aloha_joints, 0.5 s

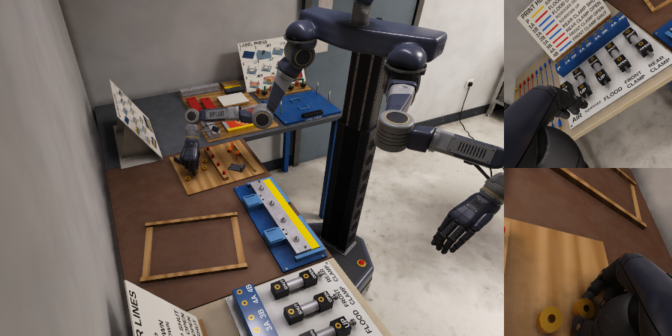R joints 36 33 17 53 28 -83 -90, 480 -444 23, 0 0 -100, 81 59 -1, 9, tips 16 31 124, 15 65 125, 7 43 70, -10 40 62, -21 39 56. L joints 26 87 90 72 -54 -107 -115, 401 559 274, 0 0 -100, -92 38 0, 96, tips 15 12 123, 21 -106 124, 4 -106 125, -13 -107 122, -28 -104 102. Torso joints 734. Base. Camera 1257 632 1014, -58 -55 -60, -68 73 -1
[0.449, 1.513, 1.572, 1.252, -0.944, -1.863, -2.015, 1.00, 0.015, 0.012, 0.123, 0.021, -0.106, 0.124, 0.004, -0.106, 0.125, -0.013, -0.107, 0.122, -0.028, -0.104, 0.102, 0.632, 0.574, 0.291, 0.917, 0.489, -1.441, -1.566, 0.09, 0.016, 0.031, 0.124, 0.015, 0.065, 0.125, 0.007, 0.043, 0.070, -0.010, 0.040, 0.062, -0.021, 0.039, 0.056, 0.734, 0.000, 0.000, 0.000]

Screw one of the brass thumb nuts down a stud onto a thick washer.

[0.450, 1.513, 1.573, 1.252, -0.944, -1.863, -2.015, 1.00, 0.015, 0.012, 0.123, 0.021, -0.106, 0.124, 0.004, -0.106, 0.125, -0.013, -0.107, 0.122, -0.028, -0.104, 0.102, 0.620, 0.567, 0.288, 0.984, 0.489, -1.487, -1.527, 0.00, 0.016, 0.042, 0.121, 0.017, 0.054, 0.122, 0.007, 0.043, 0.064, -0.009, 0.041, 0.058, -0.021, 0.040, 0.052, 0.734, 0.000, 0.000, 0.000]
